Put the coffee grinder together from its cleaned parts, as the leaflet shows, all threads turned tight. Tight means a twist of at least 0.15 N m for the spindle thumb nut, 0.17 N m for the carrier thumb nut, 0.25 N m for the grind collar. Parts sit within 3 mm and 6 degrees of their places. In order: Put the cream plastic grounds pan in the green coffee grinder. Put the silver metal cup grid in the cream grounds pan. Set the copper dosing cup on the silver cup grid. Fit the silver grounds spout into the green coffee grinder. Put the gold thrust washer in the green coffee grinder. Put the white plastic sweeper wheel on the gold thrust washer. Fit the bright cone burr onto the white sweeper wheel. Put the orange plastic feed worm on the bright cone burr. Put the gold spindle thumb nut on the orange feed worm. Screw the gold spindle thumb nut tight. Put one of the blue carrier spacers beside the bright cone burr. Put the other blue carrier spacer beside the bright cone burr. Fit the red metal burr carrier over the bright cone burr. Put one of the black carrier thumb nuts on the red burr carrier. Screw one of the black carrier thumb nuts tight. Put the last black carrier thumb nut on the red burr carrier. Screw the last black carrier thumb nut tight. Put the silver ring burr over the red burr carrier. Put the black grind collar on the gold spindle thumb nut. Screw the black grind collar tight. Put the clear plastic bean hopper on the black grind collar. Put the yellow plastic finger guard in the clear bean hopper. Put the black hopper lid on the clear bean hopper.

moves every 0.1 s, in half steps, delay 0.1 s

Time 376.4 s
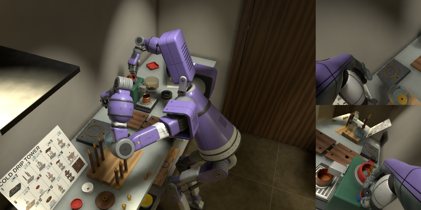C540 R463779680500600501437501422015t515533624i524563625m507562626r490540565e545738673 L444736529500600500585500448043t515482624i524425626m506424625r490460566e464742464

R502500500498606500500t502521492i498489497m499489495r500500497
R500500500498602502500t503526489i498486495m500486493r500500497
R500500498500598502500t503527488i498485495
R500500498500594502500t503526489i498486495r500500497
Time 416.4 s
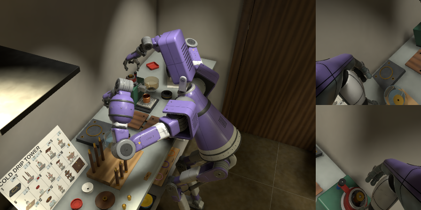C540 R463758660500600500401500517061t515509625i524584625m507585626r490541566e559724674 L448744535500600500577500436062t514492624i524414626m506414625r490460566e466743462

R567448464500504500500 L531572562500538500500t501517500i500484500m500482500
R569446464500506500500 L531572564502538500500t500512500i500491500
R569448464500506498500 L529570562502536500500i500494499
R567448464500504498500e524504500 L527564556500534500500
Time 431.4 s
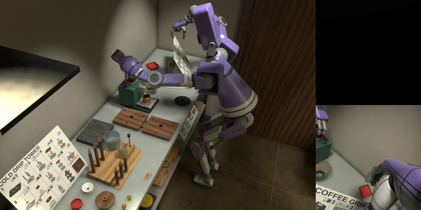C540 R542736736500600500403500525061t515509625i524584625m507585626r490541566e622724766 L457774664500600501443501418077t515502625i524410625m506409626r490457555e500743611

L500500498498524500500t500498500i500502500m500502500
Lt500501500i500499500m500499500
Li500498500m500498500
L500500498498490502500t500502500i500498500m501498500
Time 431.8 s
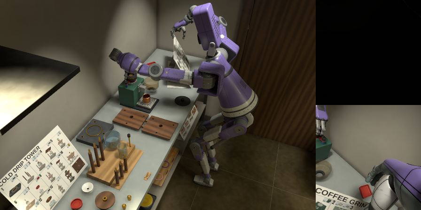C540 R542736736500600500403500525061t515509625i524584625m507585626r490541566e622724766 L457774663500600501434501425081t514504625i524408625m506407625r490457555e501739617

L500500500498468500500t500502500i500498500m501498500
L498502498500450500500t501506499i500491500m500491500r500501503
L500500498500442500500t501506499m500491500r500501505e498548422
L500500500500428500500i499494500r500501505
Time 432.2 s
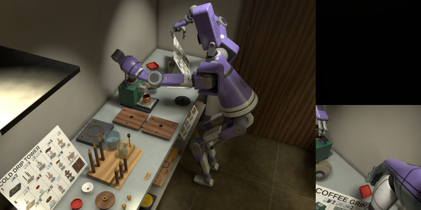C540 R542736736500600500403500525061t515509625i524584625m507585626r490541566e622724766 L456774663500600499468499405096t515510624i524399625m506398626r490458559e500748603

L500500502502408500500t500501500i499497500r500501506
L500500500502394500500t500498501i500499500r500501505
L502500500502390500500t500498501r500501505
L502500502502390500500i500501500
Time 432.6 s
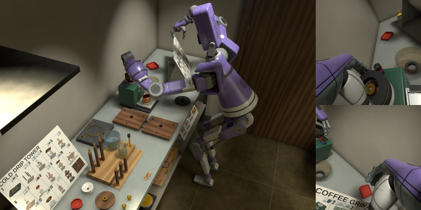C540 R542736736500600500403500525061t515509625i524584625m507585626r490541566e622724766 L456774663500600499534499406096t515509624i524397625m507397626r490459564e503756587

L500500502502388500500
L500500500502388500500e497494510
L500500502500388500500
L500498502500390500500
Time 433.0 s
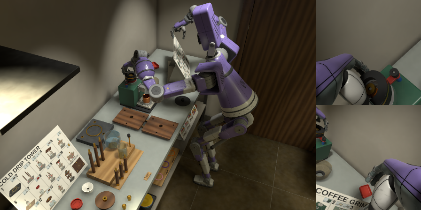C540 R542736736500600500403500525061t515509625i524584625m507585626r490541566e622724766 L456774663500600500592500462096t515509624i524398625m507397626r490460566e502756589

L500500502500388500500
L500500500498416500500t500494500i500506500m500505500
L502498502498460500500m500510500
L502500500498490500500i500505500m500504500
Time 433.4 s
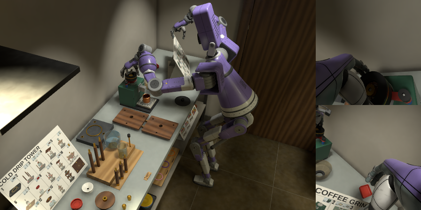C540 R542736736500600500403500525061t515509625i524584625m507585626r490541566e622724766 L457774664500600501598500521086t515504624i523403625m507402625r490460566e501755602

Lt500496500i500504500m500505500
Lt500495501i500504501m500502500
Lt500485501i500508501m500507500r500500498
L500500500500526498500t500476500i499512501m500510499r500500497
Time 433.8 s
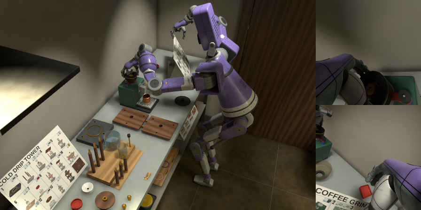C540 R542736736500600500403500525061t515509625i524584625m507585626r490541566e622724766 L457774663500600500598500521079t515501625i524406626m507407626r490460566e501755602

L500502500500570498500t501476500i499512501m500510499e503502440
L500502498500600500500i499512500r500500497
L500502498500612500500t501482500i500510500m500507500r500500497
L500502498500612500500t499486500i499508500m500506500
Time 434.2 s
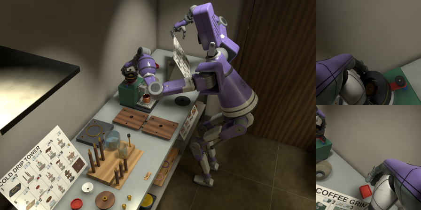C540 R542736736500600500403500525061t515509625i524584625m507585626r490541566e622724766 L457774663500600499591500458076t516499625i524407625m506408625r490459562e502756588

L500502498502612498500t499489500i499506500m500504500r500500497
L498500498502610498500t499492500i499505501m500503500
L498500500502612500500t499495500i500504501m500502500r500499497
L498500500502610500500t498497500m500501500r500499499
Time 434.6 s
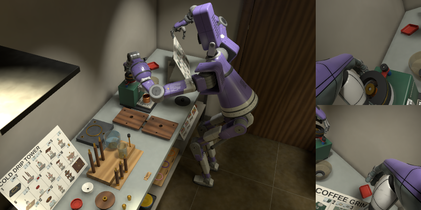C540 R542736736500600500403500525061t515509625i524584625m507585626r490541566e622724766 L457774663500600499529499404078t516499624i524406625m506407625r490459559e503756587

L498500500500612498500t498498500i500503500
L500500500500598500500m501500500r500500502
L500500500500578500500t498499500i499502500r500500503
L500500500498560500500r500501504
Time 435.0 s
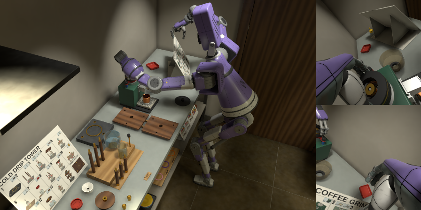C540 R542736736500600500403500525061t515509625i524584625m507585626r490541566e622724766 L456774663500600500455500411079t516500624i524405625m507406625r490459560e500748603

L500500500498556500500
L500500502500544500500t499499500i500501500r500500501
L502500502500520500500t501500500i501500500r500499498
Lt500501500i500499500m500499500
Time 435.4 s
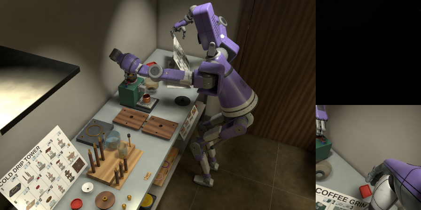C540 R542736736500600500403500525061t515509625i524584625m507585626r490541566e622724766 L457774663500600501434501425080t516501624i524406625m507406625r490459562e501739616

Lt500501500i500498500m500498500
L498500500498486500500t500502500i500497500m500497500
L498500502498462500500t500503500i500496500m500496500
L500500500500446500500t500507500i500495501m500492500r500501502e493552414
